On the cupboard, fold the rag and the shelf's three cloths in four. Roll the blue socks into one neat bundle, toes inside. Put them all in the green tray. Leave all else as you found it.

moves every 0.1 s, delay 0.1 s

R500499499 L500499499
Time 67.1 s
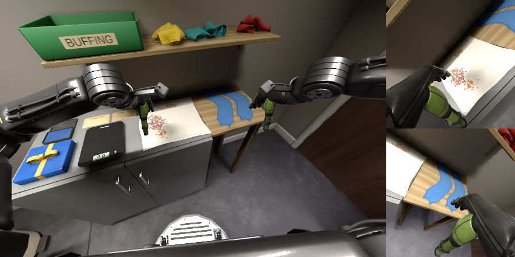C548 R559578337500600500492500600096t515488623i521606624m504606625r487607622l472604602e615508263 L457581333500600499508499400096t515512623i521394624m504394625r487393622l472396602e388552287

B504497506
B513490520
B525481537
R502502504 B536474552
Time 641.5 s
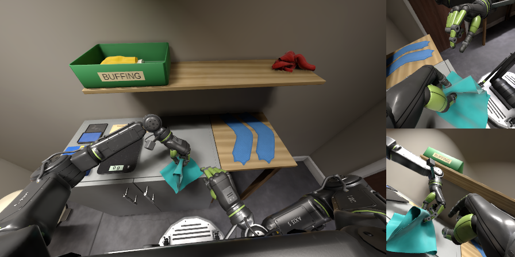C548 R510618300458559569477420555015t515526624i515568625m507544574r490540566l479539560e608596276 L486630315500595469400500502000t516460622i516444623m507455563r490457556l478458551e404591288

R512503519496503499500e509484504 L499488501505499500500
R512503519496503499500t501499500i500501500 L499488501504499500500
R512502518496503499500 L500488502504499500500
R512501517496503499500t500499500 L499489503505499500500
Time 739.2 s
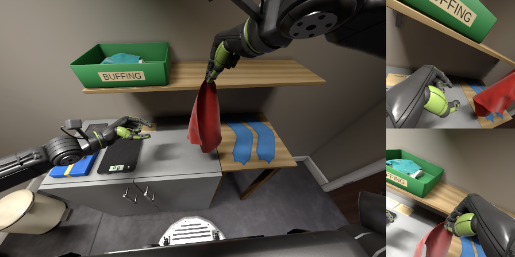C548 R510539332468593517493479598000t514539625i517550625m506545563r490543556l478542551e602519293 L457589328591541510509505401019t515476624i515429626m506457575r490460566l479461560e366559244

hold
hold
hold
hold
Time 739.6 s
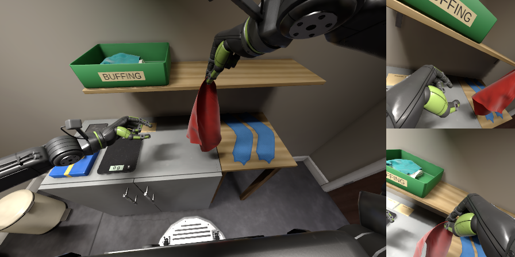C548 R510539332468593517493479598000t514539625i517550625m506545563r490543556l478542551e602519293 L457589328591541510509505401019t515476624i515429626m506457575r490460566l479461560e366559244

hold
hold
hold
R501500499500501500500 L502499499
R501500499500503500500 L503499499500499499500
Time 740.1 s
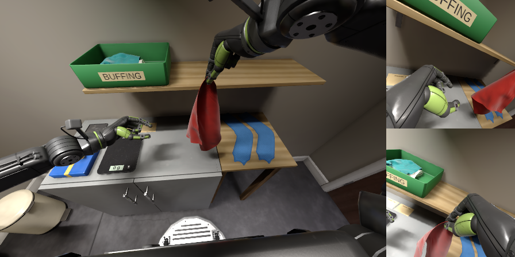C548 R510539332468593517493479598000t514539625i517550625m506545563r490543556l478542551e602519293 L457589328591541510509505401019t515476624i515429626m506457575r490460566l479461560e366559244

R502499499501505500500 L504500498500498499500
R502499499501507500500 L505500498501498499500
R502499499500508500500e494491499 L505500499501498498500
R502500500500509500500 L506501500500497498500
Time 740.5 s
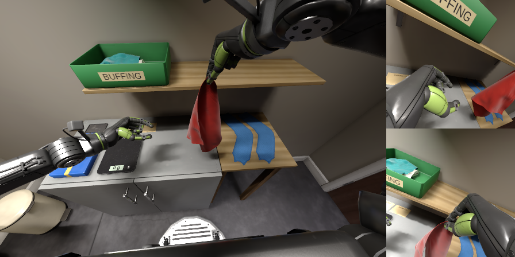C548 R511539332470593520500479598000t514539625i517550625m506545563r490543556l478542551e601517293 L459590327591540512511506401019t515476624i515429626m506457575r490460566l479461560e366562244

R502500500500510500500 L507501499500496498500
R503500500500512500500 L507501499501496498500
R503500500500513500500 L507501499501496498500i500501500
R503500499500514500500 L509501499501496498500e504516501
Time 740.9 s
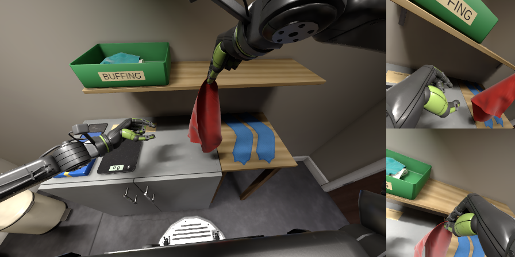C548 R511539333473593524515479597000t515539625i517550625m506545563r490543556l478542551e597513294 L461590328591537517516506401019t515476624i515429626m506457575r490460566l479461560e368569243

R502500499500515500500 L509502499501495498500
R503500500500515500500 L510502499500495497500
R503500501500516500500e482487501 L510502499500495497500
R503500500500517500500e480482497 L511502499501495497500
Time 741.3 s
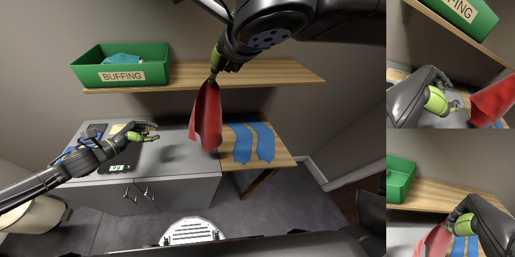C548 R512540333479593530536479591000t515539625i517550625m506545563r490543556l478542551e590508295 L465592328591534523523506403018t515476624i515430626m506457575r490460566l479461560e370578244

R503501500500517499500e479479494 L511502499501495497500
R503501500500518499500e478476490 L511502499501495497500
R503500501500518500500e476474486 L511502499501494497500
R504500501500518500500e475475484 L512503499501494497500
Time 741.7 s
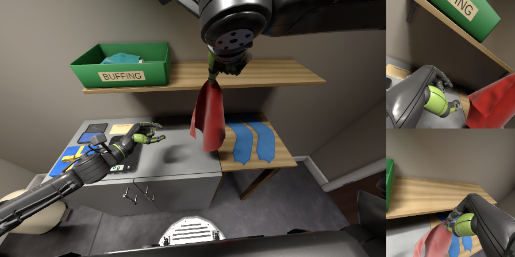C548 R514541334488593534559479578000t515540625i517550625m506545563r490543556l478542551e581499293 L469593328591529531531506405018t515476624i515430626m506457575r490460566l479461560e375588244

R504500500500518500500e473477484 L512502499501494497500
R504500501501519500500e471479484 L512502499501494497500
R503500501501519500500e472485490 L512502499501495497500
R503500501500518500500 L512503499501495497500
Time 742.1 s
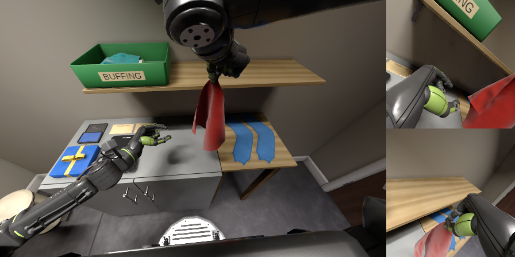C548 R515541335498593537578479559000t515540625i517550625m506545563r490543556l478542551e569489286 L474594329588524540540505408018t515476624i515430626m506457575r490460566l479461560e382600244

R503501501500518500500 L512503499500494497500
R504501501500518500500e478500502 L512503499500494497500
R504501501500517499500e477497498 L512502499501495498500
R503500501500517500500e477496495 L512502499501495498500
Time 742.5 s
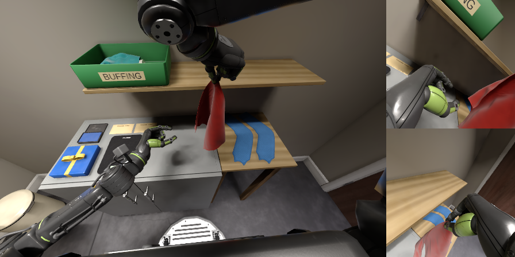C548 R516542336506593536590479538000t515540625i517550625m506545563r490543556l478542551e559487286 L478595329586520546547504412018t515476624i515430626m506457575r490460566l479461560e391610243

R503499501500516500500 L511501499501495497500
R503500501500515500500 L510502499501495497500
R503501501500515500500 L510502499501495498500i500502499
R503500501500514500500e486503503 L510502499500496498500i500501500e518511497
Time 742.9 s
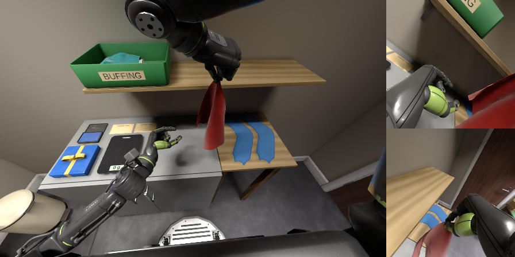C548 R518542337517593533597479511000t515540625i517550625m506545563r490543556l478542551e551487286 L482596330583516554554503416018t515476624i515430626m506457575r490460566l479461560e401618241

R504500501500513500500e485501500 L509501499500496498500e516509498
R503500500501512500500e487501500 L508501499501496498500
R502500500501511500500 L508501499501497498500
R502500500500510500500e489502500 L507500498500497498500
